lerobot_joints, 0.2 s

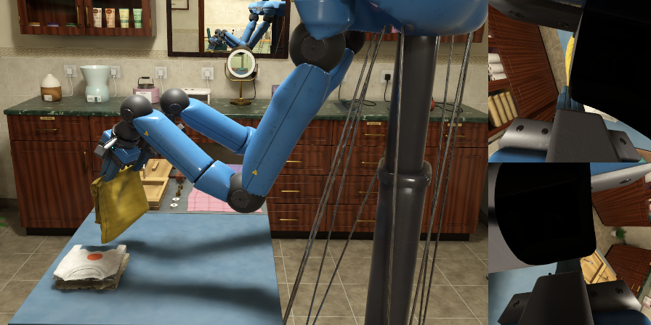R joints -40 29 93 -22 -95 -46, 584 102 231, 56 -2 -83, 82 -18 55, 4. L joints 3 17 112 12 -97 -102, 610 201 231, 53 -17 -83, -81 18 -55, 6. Torso joints 715. Base. Camera -102 1226 644, 30 -91 -30, -95 -32 2
{"right_j1.pos": -40.3, "right_j2.pos": 29.0, "right_j3.pos": 93.0, "right_j4.pos": -22.0, "right_j5.pos": -95.1, "right_j6.pos": -46.3, "right_grip.pos": 4, "left_j1.pos": 3.3, "left_j2.pos": 17.4, "left_j3.pos": 112.0, "left_j4.pos": 11.7, "left_j5.pos": -97.3, "left_j6.pos": -102.0, "left_grip.pos": 7, "t1.pos": 715.3, "forward.pos": 0.0, "left.pos": 0.0, "turn_left.pos": 0.0}

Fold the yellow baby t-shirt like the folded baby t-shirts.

{"right_j1.pos": -40.6, "right_j2.pos": 30.3, "right_j3.pos": 89.8, "right_j4.pos": -21.0, "right_j5.pos": -89.7, "right_j6.pos": -50.5, "right_grip.pos": 0, "left_j1.pos": 4.9, "left_j2.pos": 16.2, "left_j3.pos": 112.9, "left_j4.pos": 9.9, "left_j5.pos": -94.0, "left_j6.pos": -98.7, "left_grip.pos": 7, "t1.pos": 715.3, "forward.pos": 0.0, "left.pos": 0.0, "turn_left.pos": 0.0}
